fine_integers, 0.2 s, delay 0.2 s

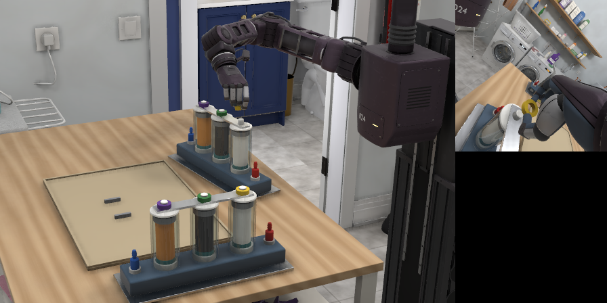R 405 -160 209, 0 22 -98, -1 98 22, 13, tips 14 21 91, 14 55 92, 5 38 52, -9 35 47, -18 35 43. Base. Camera 1102 1517 847, -34 -86 -38, -93 36 1
40455,-16001,20905,-201,31216,3412,1280,1403,2109,9090,1437,5536,9187,537,3762,5244,-873,3521,4688,-1834,3508,4253,0,0,0

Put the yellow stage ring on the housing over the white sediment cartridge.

40415,-15976,19136,-201,31218,3410,0,1424,2642,8831,1557,4791,8903,536,3712,5311,-891,3539,4673,-1799,3510,4242,-2,4,-3
